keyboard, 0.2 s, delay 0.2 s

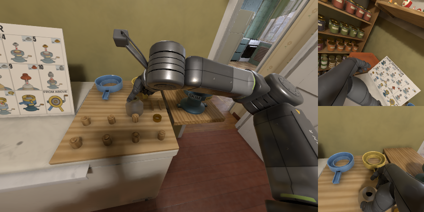R -69 225 331, -54 83 15, 25 -1 97, 39, tips 15 10 124, 15 84 125, 6 43 74, -10 40 66, -21 39 59. L -364 -94 -97, 6 46 88, 100 1 -8, 96, tips 15 12 123, 21 -106 124, 4 -106 125, -13 -107 122, -28 -104 102. Base. Head -20 24. Camera 329, 6 64 77, 99 -10 0

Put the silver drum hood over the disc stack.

R> f8
